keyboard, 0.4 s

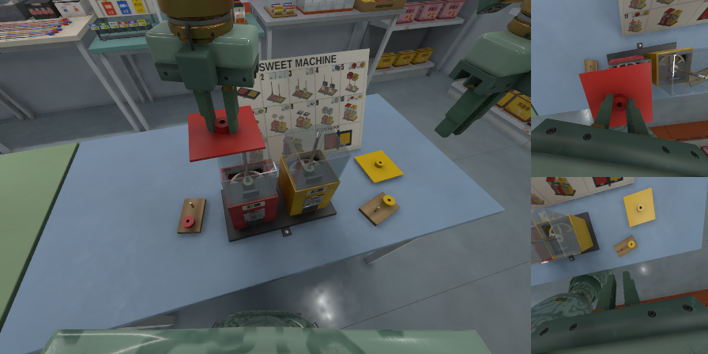R 291 197 241, 0 100 0, 97 0 25, 14. L -67 192 243, -1 100 0, 99 1 -13, 23. Base. Head 0 54. Camera 499, 0 81 59, 100 0 0

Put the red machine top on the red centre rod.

L> d22 f18 w6 x23
